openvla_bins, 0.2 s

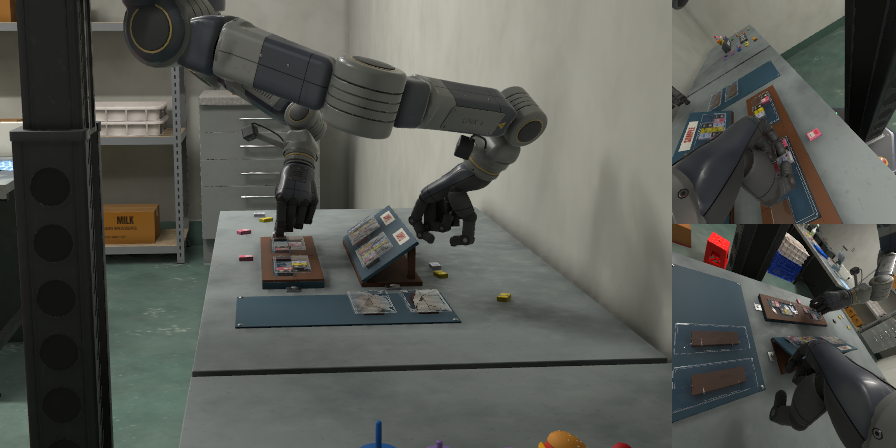R 166 35 1536, 0 98 19, -78 -12 61, 17, tips 17 25 106, 17 69 108, 7 44 74, -10 40 66, -21 39 60. L -104 25 1818, -20 96 20, -8 -22 97, 4, tips 18 -33 106, 19 -59 108, 7 -45 64, -10 -42 58, -22 -41 53. Base. Camera 407, 0 -98 -19

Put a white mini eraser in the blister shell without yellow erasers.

128 128 128 128 128 128 44 128 128 128 128 128 128 128 128 128 128 128 128 128 128 128 129 134 130 130 123 127 0 128 128 128 128 128 128 128 128 128 128 128 128 128 128 128 128 128 128
